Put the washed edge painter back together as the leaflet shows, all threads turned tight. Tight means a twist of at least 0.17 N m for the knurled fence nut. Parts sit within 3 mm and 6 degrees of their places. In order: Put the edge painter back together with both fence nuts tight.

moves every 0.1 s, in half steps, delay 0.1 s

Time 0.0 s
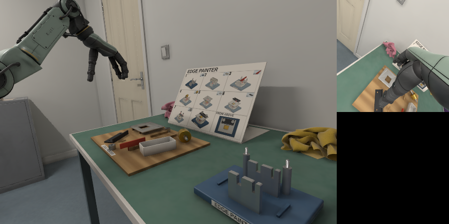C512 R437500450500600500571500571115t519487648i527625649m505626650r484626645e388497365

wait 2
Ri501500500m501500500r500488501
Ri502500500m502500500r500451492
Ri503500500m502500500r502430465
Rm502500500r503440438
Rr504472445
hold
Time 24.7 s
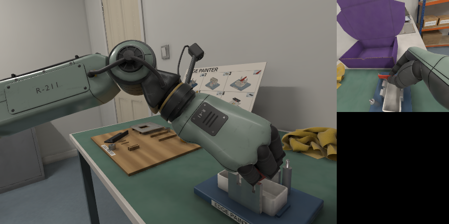C512 R538540322558573537546509411000t519547648i522565650m508554576r487551567e404509315

hold
R500502500499500498500
R500504500496498495500
R498504501493494491500
R498506501494496493500
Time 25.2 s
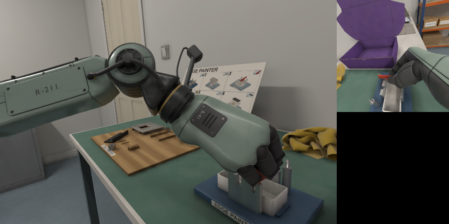C512 R538541322559572537546507412000t519547648i522565650m508554576r487551567e403509315

R498508501
R499512502
R500512500
R500512500
R500512500
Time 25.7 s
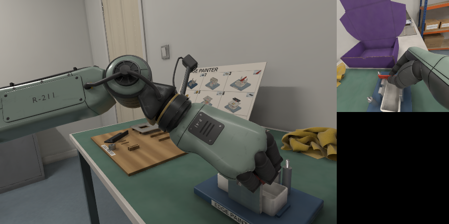C512 R538543323560571536548504412000t519547648i522565650m508554576r487551567e401510315

R500510500t503510497
R500510500
R500512500
R498512501
R498508501
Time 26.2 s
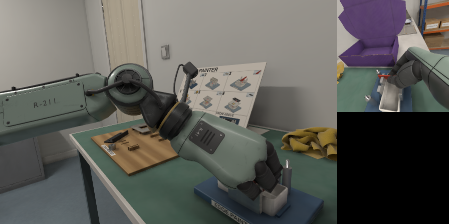C512 R538546323560571536548504412000t520547648i522565650m508554576r487551567e401510315

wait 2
Rt501505498i501495498
Rt500501500i500499500
Rt500499500i500501500
hold
Rt500499500i500501500
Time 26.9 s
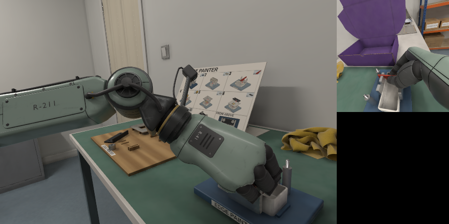C512 R538547323560571536548504412000t520546649i522567651m508554576r487551567e401510315

Rt500499500i500501500
Rt500495500i499505500
Rt500493500i499507500m500498504r500498505
Rt500495500m500499504r500497508
Rt500497500m500499508r500498510
Ri500501500m500500505
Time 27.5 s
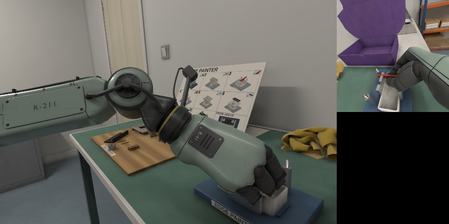C512 R538547323560571536548504412004t520539649i521573650m508553579r487549572e401510315

Rm500500503r500500504
Rm500500503r500500502
hold
Rm500500503r500500501
Rm500500503
hold
R500492500500498500500t500497500i500503500m500500502
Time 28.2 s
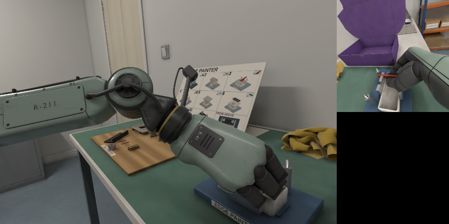C512 R538547323560571536548504412005t520539649i521574650m508552588r487548579e401510315

R498476501t500494500i499506500
R495464504499492502500t500491500i499509500
R493466506497482505500t500489500i499510500
R494472508494476510500t500488500i499511500
R495476512491470513500t500488500i499511500
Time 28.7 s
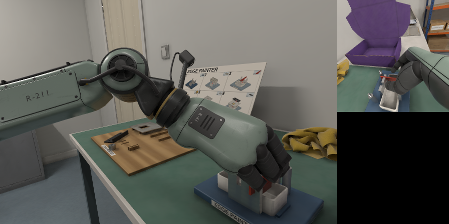C512 R536541324555574540556504417021t520528649i520584650m508553589r487548580e400510315

R494476516491466511500t500489500i499511500
R490478517491464511500t500489500i500511500
R489480520488464510500t500489500i500511500
R490482524488466508500t500488500i500511500
R491484526488466508500t500488500i500511500
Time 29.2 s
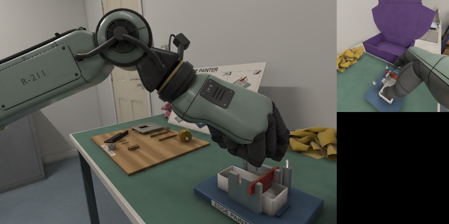C512 R533535329532583546579503439048t519511649i519602651m508553589r487548580e404508313

R491486526486466508500t500489500i500511500
R489486528485466506500t500490500i500510500
R488488530485466504500i500506499
R490488532484466502500
R489488534484466502500
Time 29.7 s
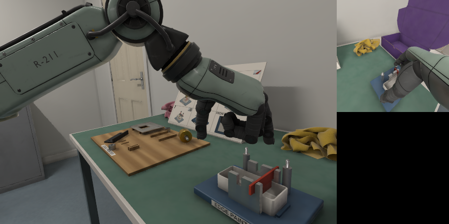C512 R530532337513591540594501467070t519495649i519617650m508553589r487548580e409506313

R489490534482466501500i500501500
R490490536481466499500
R488492537483468499500
R486492537483468499500
R487492541480468497500
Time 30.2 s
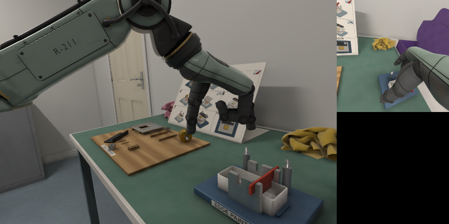C512 R526530346502597526600498499071t519495649i519618650m508553589r487548580e413503316

R487494541480470495500
R487496541481468493500
R487496541481468493500
R485496544481470493500
R485500544483470490500
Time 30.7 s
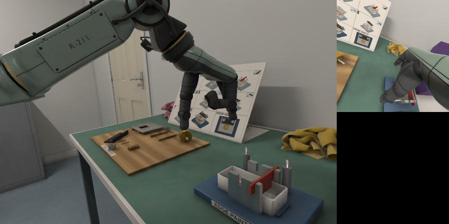C512 R522528357503600507595495530071t519495649i519618650m508553589r487548580e415502321

R486500546482470488500
R484502546482470488500
R484502546482470488500
R486504546482470488500
R486506546484470488500
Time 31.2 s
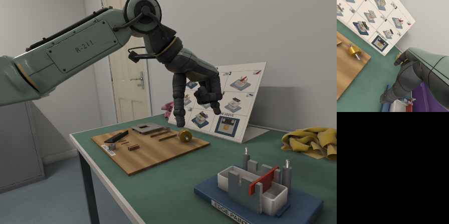C512 R519528369514599492582494557071t520495649i519618650m508553589r487548580e413502326

R484510546484470486500
R484510546485468485500
R485510548485468485500
R485512548487470483500
R485516548489470482500
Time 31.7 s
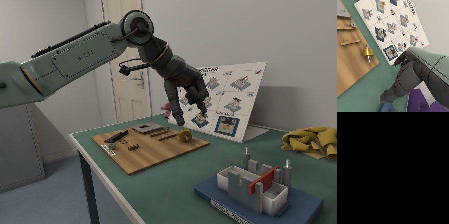C512 R516531382531594483560495580071t520495649i519618650m508553589r487548580e409503331

R484518546489470482500
R484520546489468482500
R486520546491468482500
R487522543493470481500
R487524543493468481500
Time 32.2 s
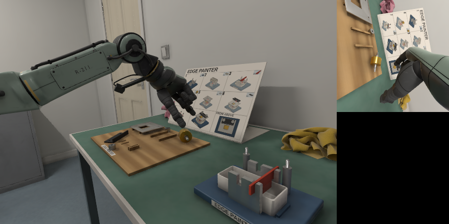C512 R513536395551585485533496594071t520495649i519618650m508553589r487548580e404505333

R487528541493468483500
R488528537495468483500
R489528534498468480500
R492526529501470481500
R493522519500474485500
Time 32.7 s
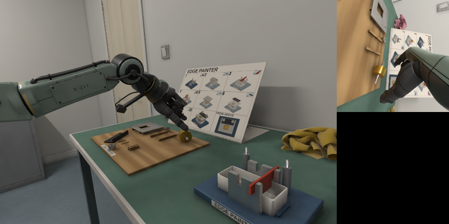C512 R510543406568573499503499600071t520495649i519618650m508553589r487548580e401507333

R496514509501480489500
R497508505502484493500
R499504502501490496500
hold
hold
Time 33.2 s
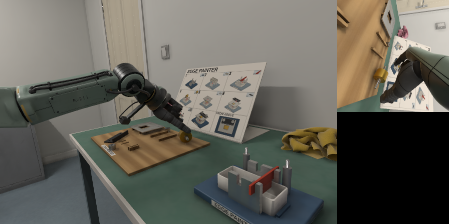C512 R510546409573567510488499599071t520495649i519618650m508553589r487548580e400508332

R504512499
R506526498500498500500
R504534499
R500534500
R498528501
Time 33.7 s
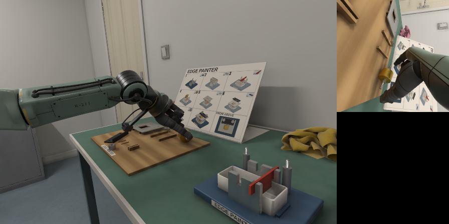C512 R511551409573567510487499599071t520495649i519618650m508553589r487548580e401507332

R498520501
R500510500
hold
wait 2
Rt500503500i500497500
Rt500506500i500493500
